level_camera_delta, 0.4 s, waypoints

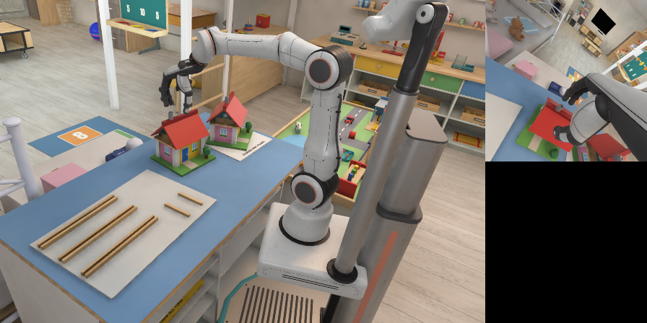R -193 552 1227, 0 100 1, -78 -1 62, 72, tips 21 23 177, 33 115 178, 8 116 178, -14 57 94, -30 56 84. Base. Camera 819, 5 53 84, 100 -9 0

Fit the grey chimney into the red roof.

R564465458500500499498t500498500i500497500m500496500r500500501l500500500 B500500500
